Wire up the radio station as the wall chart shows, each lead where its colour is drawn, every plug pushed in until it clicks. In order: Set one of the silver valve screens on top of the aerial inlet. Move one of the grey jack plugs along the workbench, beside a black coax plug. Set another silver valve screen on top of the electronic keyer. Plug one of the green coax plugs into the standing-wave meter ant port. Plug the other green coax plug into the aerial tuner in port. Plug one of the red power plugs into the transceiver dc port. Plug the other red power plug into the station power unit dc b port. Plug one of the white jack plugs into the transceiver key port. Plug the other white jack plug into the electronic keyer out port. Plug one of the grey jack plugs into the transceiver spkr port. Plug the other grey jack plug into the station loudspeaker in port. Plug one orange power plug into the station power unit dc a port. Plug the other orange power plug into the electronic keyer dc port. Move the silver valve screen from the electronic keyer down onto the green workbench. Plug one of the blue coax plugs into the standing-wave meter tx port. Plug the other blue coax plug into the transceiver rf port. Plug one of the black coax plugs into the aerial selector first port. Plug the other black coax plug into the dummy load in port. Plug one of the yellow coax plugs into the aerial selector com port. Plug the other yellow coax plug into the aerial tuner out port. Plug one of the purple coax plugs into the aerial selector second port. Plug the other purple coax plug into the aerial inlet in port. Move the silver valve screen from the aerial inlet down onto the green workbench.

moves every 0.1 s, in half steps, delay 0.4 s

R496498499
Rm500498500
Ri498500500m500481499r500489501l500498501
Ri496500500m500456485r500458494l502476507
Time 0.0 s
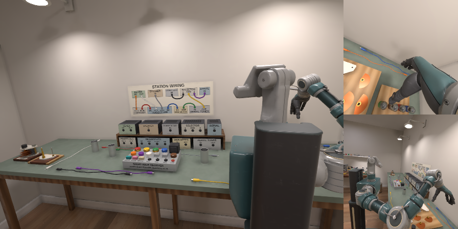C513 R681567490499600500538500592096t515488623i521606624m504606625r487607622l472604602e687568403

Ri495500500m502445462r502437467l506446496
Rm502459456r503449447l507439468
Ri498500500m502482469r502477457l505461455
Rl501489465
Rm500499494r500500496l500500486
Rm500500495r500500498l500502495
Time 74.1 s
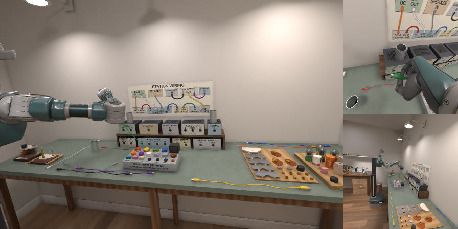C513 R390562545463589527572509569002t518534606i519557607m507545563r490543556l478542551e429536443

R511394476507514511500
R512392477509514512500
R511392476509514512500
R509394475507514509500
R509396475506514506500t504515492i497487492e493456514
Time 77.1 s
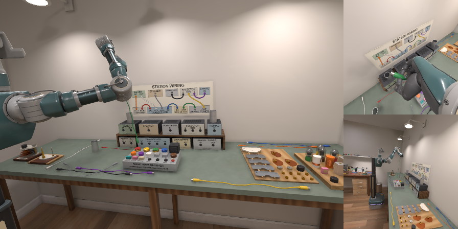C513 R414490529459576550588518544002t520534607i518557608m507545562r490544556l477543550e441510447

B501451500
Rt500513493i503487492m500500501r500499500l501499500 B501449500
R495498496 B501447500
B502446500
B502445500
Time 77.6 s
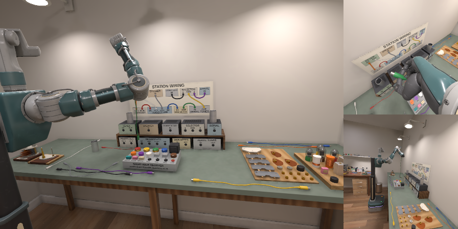C513 R438490525459576550588519544002t520534607i518557608m507545562r490544556l477543550e468510442

B502445500
B502445500
B502446500
B501446500
B501447500
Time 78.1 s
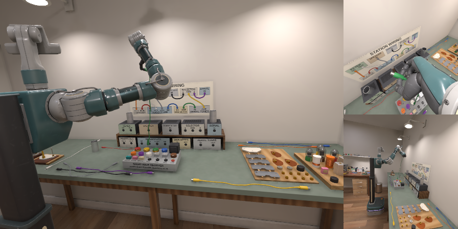C513 R462490520459576550588518544002t519534607i518557608m507545563r490543556l478542550e489510438

B501449500
B502451500
B502453500
B502455500
B501458500
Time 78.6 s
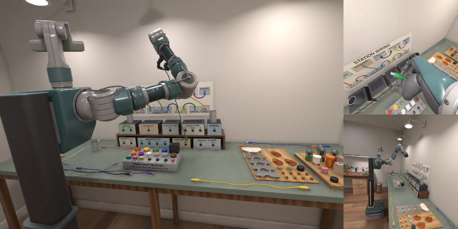C513 R489490515459576550588519544002t519534607i518557608m507545563r490543556l478542550e517510433

B501462500
B501465500
B501469500
B500472500
B500476500
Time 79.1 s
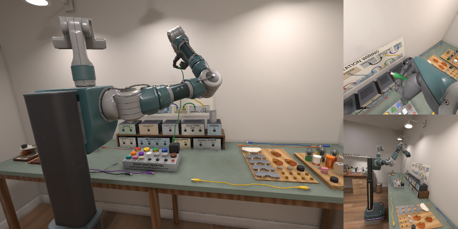C513 R513490511459576550588519544002t519534607i518557608m507545563r490543556l478542550e540510429

Rt500513494 B501480500
B501485500
B501490500
B500494500
hold
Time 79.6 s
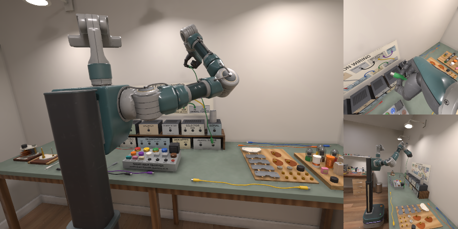C513 R528490508459576550588519544002t519534607i518557608m507545563r490543556l478542550e555510427

hold
hold
hold
hold
hold
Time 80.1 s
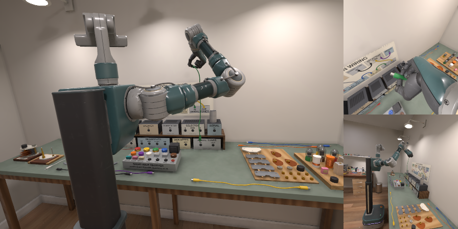C513 R533490507459576550588519544002t518534607i518557608m507545563r490543556l478542550e560510426

hold
hold
hold
hold
hold
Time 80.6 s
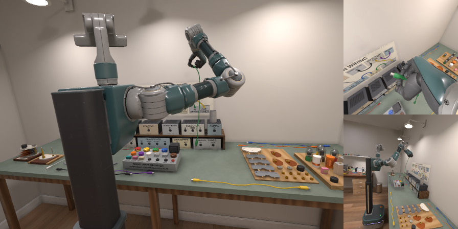C513 R533490507459576550588519544002t518534607i518557608m507545563r490543556l478542550e560510426

hold
R511496510500504500500
R527500525499506502500
R535522538501510504500
R534548542501512504500
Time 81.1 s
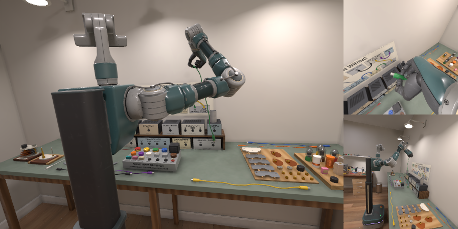C513 R533490507459576550588519544002t518534607i518557608m507545563r490543556l478542550e560510426

R520574539499514502500
R506592532497514503500
R491602525493514502500
R484602520491514501500e503534497
R479602516489514500500e502532501
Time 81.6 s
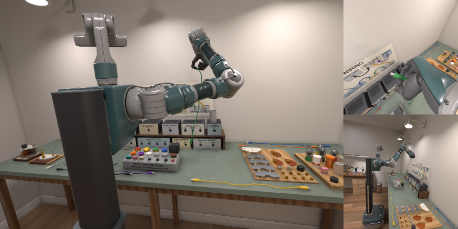C513 R540494515460575552590521539002t518534607i518557608m507545563r490543556l478542550e560512427

R480602514487512502500e499528504
R477602511485512501500
R475602510483512500500
R473602510484512503500
R473602510484512503500
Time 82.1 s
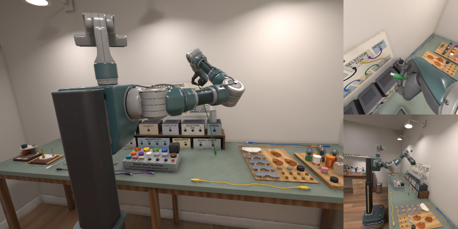C513 R539519521465578552593524526002t518534607i518557608m507545563r490543556l478542550e561522426

R474602508486510504500
R472600507489510502500
R473602505490512503500e486534514
R471602505494514504500e488532511
R471602505496514505500e486540510
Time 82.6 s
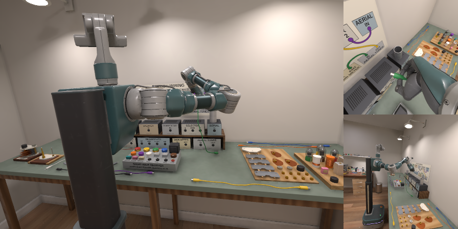C513 R534547524468584544595529512002t518534607i518557608m507545563r490543556l478542550e559530431

R471602503499514504500e484544509
R473602503499516504500
R471602503501516504500
R471602503501516504500
R473602503501514504500
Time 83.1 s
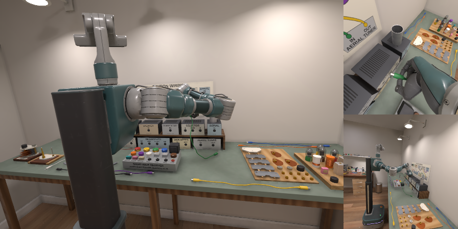C513 R527573526470586541594533500002t518534607i518557608m507545563r490543556l478542550e555540434

R476602502501514504500e474544508
R478600501501514504500e474542508
R482590502502514505500t500514493i503486491e474538508
R485580501501512503500e475536506
R491562501501508503500e480528503
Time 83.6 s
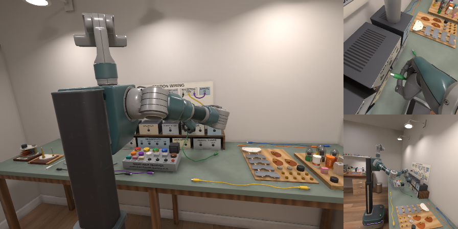C513 R521600527472585545592537487002t518534607i518557608m507545563r490543556l478542550e549552436

R492548499e486520504
R498524499500502500500i503486491
Rt502513494i503487492
hold
hold
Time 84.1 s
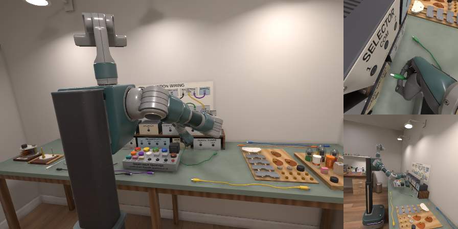C513 R517622528474584548589540477002t517534607i518557608m507545563r490543556l478542550e543562438

Rt501513493
hold
hold
R498498499
hold
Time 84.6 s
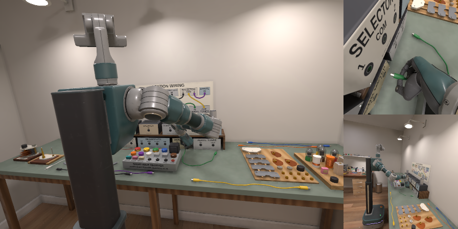C513 R517626528474584548588541476003t518533607i518557607m507545563r490543556l478542550e542563438

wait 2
R494510506497504501500
R492520512493508502500
R490522518493508502500
R494514517496506501500
R497506514
R500500511
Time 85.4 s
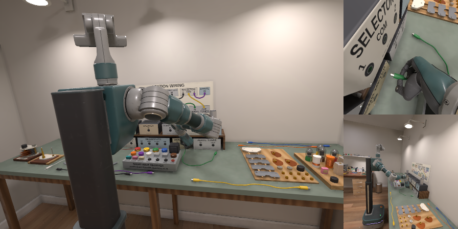C513 R516627529475584548588541474003t517533607i518557607m507545563r490543556l478542550e540564440

R501498509
R501496509
R499496508
R497494508
R497496508500500500500t502516492i503485491
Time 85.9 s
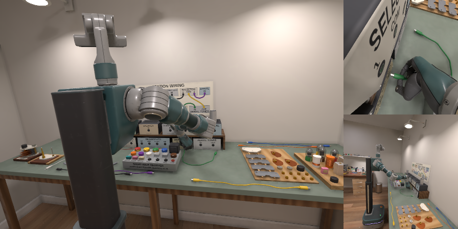C513 R516630533476586546586541470003t517533607i518557607m507545563r490543556l478542550e536564443

Rt503519490i504483489
Rt504521488i504481487
Rt505523486i505479485
R497496503500498500500t505527481i506476480
R496496505500490500500i506475480
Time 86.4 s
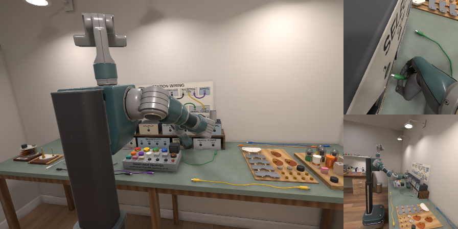C513 R516630534476586545586540469002t516534607i519557607m507545563r490543556l478542550e535564445

R498496506500482500500t505527481
R497494508
R496494511
R495494515
R495492515
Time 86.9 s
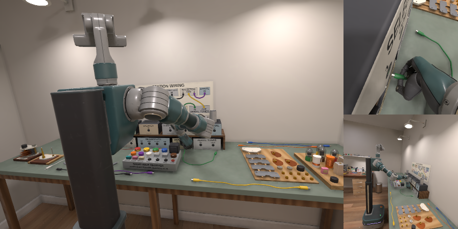C513 R516630534475586545587540471001t517535606i519557607m507545563r490543556l478542550e535564445

R494490517503498499500
R495492520
R494492523
R494490523
hold
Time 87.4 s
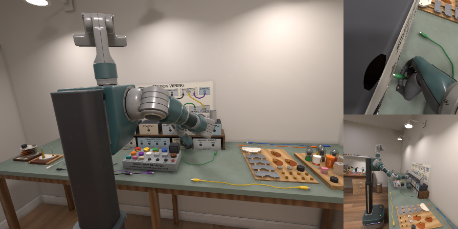C513 R516630535473586543588540476001t516536606i518558607m507545563r490543556l478542550e535564445

hold
hold
R491490520
R489490519
R488488521502496501500
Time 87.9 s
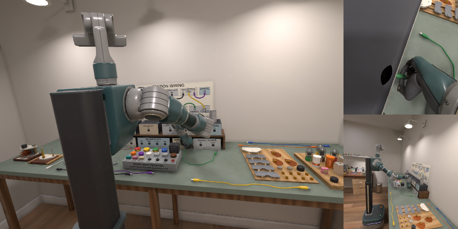C513 R517630536473586543589540476000t513537605i518559607m507545563r490543556l478542550e534564446

hold
hold
R491490520
hold
hold
R488490521
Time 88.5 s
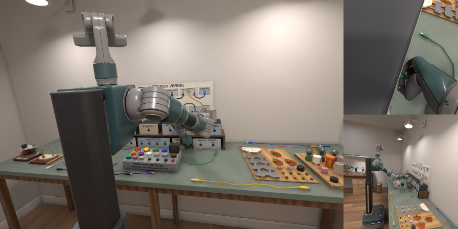C513 R516629537473586543589540476000t514538604i518560607m507545563r490543556l478542550e534563446

R486490521
R487490519
R488488517
hold
hold
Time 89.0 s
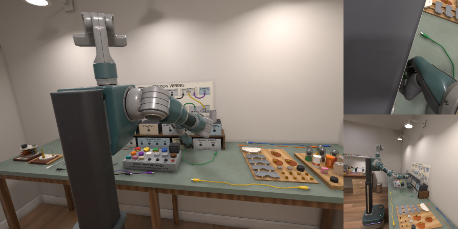C513 R516629537473586543589540476000t514539604i518561607m507545563r490543556l478542550e533563447

R493494508t503512493i503483492
R496498501t500499500i500499500
R496498501i499500500
R495498502t499499500i498501500
Rt500498500i499500499
Rt500497501i500501499
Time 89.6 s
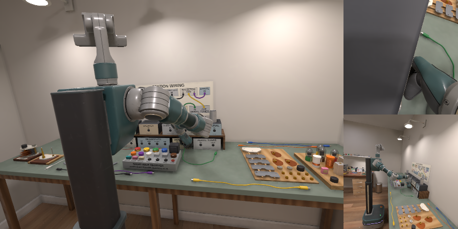C513 R515629538473586543589540476000t515539604i519562608m507545563r490543556l478542550e533564447

Rt501492502i499503499m500499504r500499504l500499503
Rt502492502i500503499m500499506
Rm500500506r500498507l501498506
Rt502497501m500500506l501499503
Ri500499500m500500505r500501503
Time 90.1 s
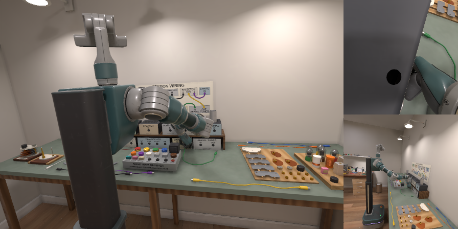C513 R515629538472586543589540477004t514536604i517566608m507545563r490543556l478542550e534564446

R501500496t501499500i500498500m500499504r500500502l500500502
Rt500499500m499500503r500500502
Rm499500503r500499503
Rr500499501l500500502
Rr500499501
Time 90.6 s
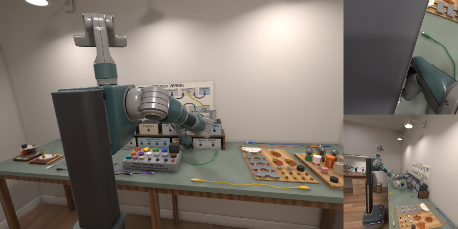C513 R515629538472586543589540478013t517528606i517568607m507544571r490541563l478540556e534564446

R505492491501502498500t500499500i500501500l501500501
R523478476499502496500l501500501e526484486
R544470460499504491500
R564470446499508485500m500500499
R570480440500510481500
R574486439499510478500
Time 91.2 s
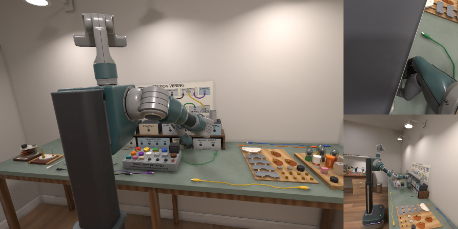C513 R516629537473586543589540477013t517527606i517567607m506543575r490540566l478539559e535564446

R573494439499510478500e539486456
R575494437499510478500e536484458
R575494437497508478500e535484455
R575494437497508478500e531486456
R572496441497508478500e527486459
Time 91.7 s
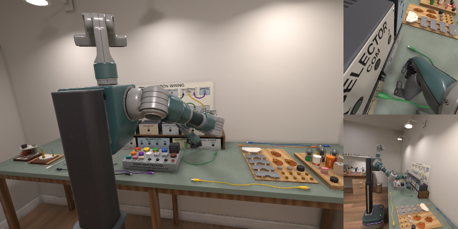C513 R534623523489589544592526470014t517527606i517568607m506543574r490540566l479539560e548559433

R568496446498508480500
R556494454497508484500
R543496462498506487500
R526498475499504491500
R510498489
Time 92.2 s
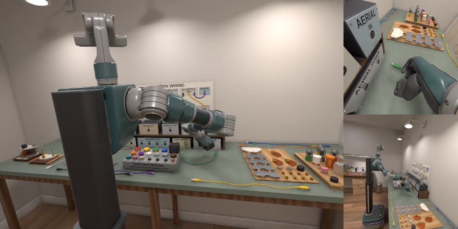C513 R553622509507590543593510464014t517527606i517568607m506543574r490540566l479539560e555556424

hold
hold
hold
hold
hold
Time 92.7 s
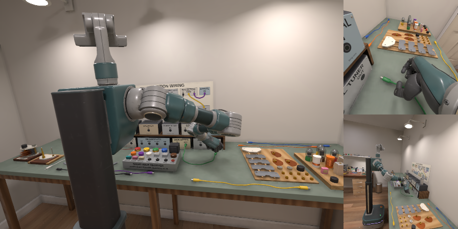C513 R564622501518589541592500460014t517527606i517568607m506543574r490540566l479539560e558554418

R496498501
hold
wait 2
R502514511500502500500
R508530524500504500500
R512542532501506498500
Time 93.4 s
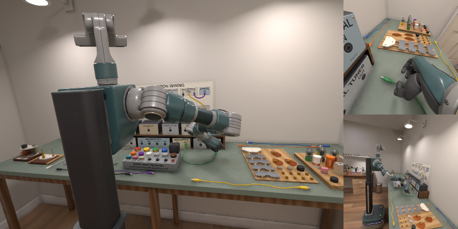C513 R563622502518589541592500460014t517527606i517568607m506543574r490540566l479539560e558554419

R513544530501506498500
R508542524
R505536515e481514523
R502530507
R501520504
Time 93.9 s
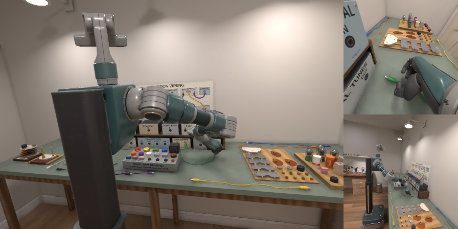C513 R565628507520589541590500457014t517527606i517568607m506543574r490540566l479539560e555557423

R499512502
hold
hold
hold
hold
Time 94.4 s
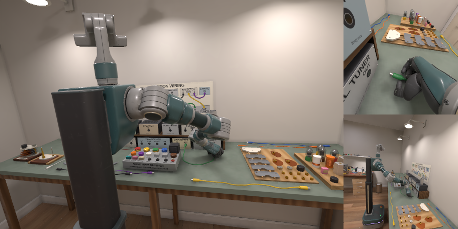C513 R567637510520589541590500456014t517527606i517568607m506543574r490540566l479539560e550561428

R497500497
hold
R499502497
Rt500505500i500495500
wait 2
Ri501495500
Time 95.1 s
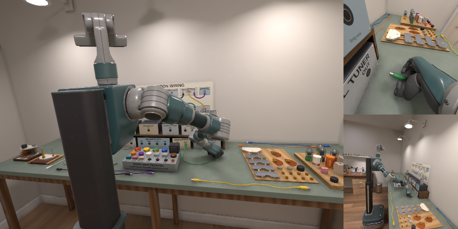C513 R567637510520589541590500456014t517527606i517568607m506543574r490540566l479539560e550562428

Ri501495500
Rt500501500i501495500
Rt500503500i500495500
Rt499500500i500499499
R496500499t501509496i502491495m500500499r500501498l500500499
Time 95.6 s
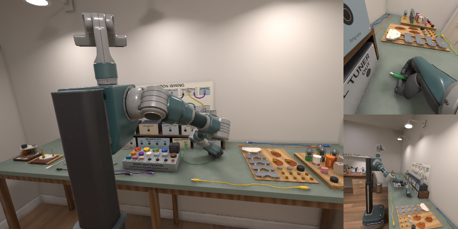C513 R567638510520589541590500456006t518531606i518562608m506543574r490540566l479539560e550562428

Rt502518490i504483488m501500497r500500497l500500497
Rt503521487i504480486r500500497
R498500499t502518491i503483490m500500497r500500497l501500497
Rt501513494i503487493m500500497r500500497l501501498
Rt501512494m500500497r500500497l501501498
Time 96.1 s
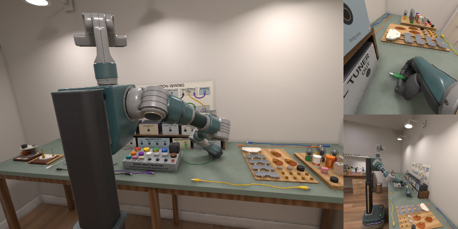C513 R567638510520589541590500456002t518533605i519558607m506543573r490540565l479539559e550562428

Rt501515492i503485491m500500497r500500497l500500498
R498502499t502518490i504483489m500500497l500500498
Rt502520488i504480487m500500497r500501497l500500498
Rt503522486i505478485m500500497l500501498
Rt503524484i505477483l500501498
Rm500501498r499501499
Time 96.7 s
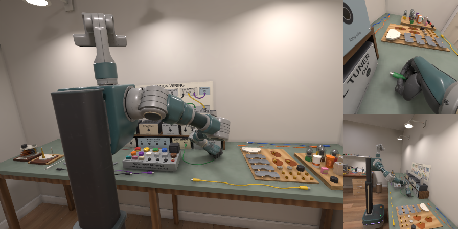C513 R567638510520589541590500456001t518534605i519558607m507543567r490540560l479540554e549562428

Rl500501499
R498490499m500501499r500501499
R497474501
R493454508502498505500t503522486i505477484m500501499r500501499
R486440516505492517500t502518489i504481487l500500499
R474438527508488524500t501514492i503484490m500501498r499501498l500501498
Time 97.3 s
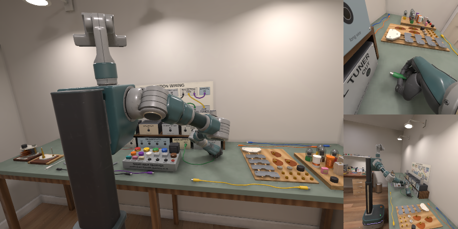C513 R567638510520589541590500456001t518535605i519558607m507544563r490541557l478541552e549562428

R457448538509486529500t501510494i503488493
R439470534508484531500r500501499l500500499e506486502
R427490515506484530500m500500501l500499501e507492492
R425510497505486527500t503512493i494488493r500501501
R432522495506486525500i494489493
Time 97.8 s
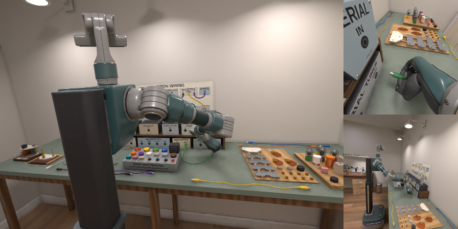C513 R564627514510589544591510460002t518535606i519558608m506545562r490542556l478542550e553557426

R448526503505488521500t505511494i495489493
R465530509502492513500i500488493l501500500
R480522510500496506500i502489494
R490512503
hold
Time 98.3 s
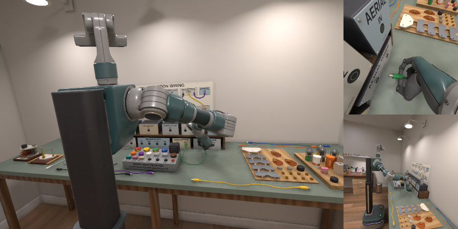C513 R545626518479585549590536475002t517534606i518558608m506546562r490544555l477542550e554558423

R499498497502500501500
hold
hold
R500498513500492500500
R504496525503484499500
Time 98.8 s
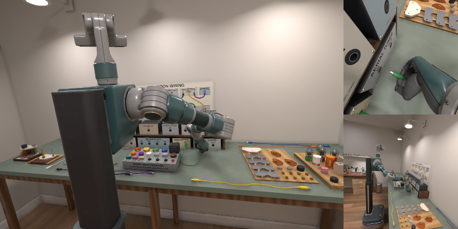C513 R541630519474584548589540477002t520534606i518558608m506546562r490544556l478542550e553559424

R505496529503484499500
R504496525503488499500
R502496518t500511495i502488493
R502496511
R499498508
